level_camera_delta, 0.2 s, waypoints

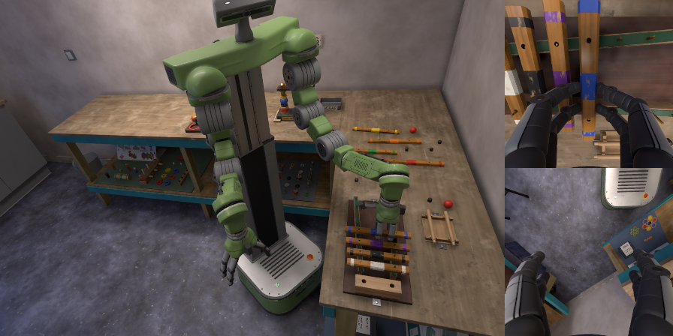R -146 810 541, 0 100 0, 80 0 60, 126, tips 18 -74 147, 18 74 147, -18 74 147, -18 -74 147. L 319 885 665, 0 100 0, 30 0 95, 18, tips 18 16 147, 18 -18 146, -18 -17 146, -18 17 146. Base. Camera 955, -10 62 78, 99 15 0

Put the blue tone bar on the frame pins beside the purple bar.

R500500500500500500500 L499508500500500500486t500491496i500512496m500512496r500489496 B500500500
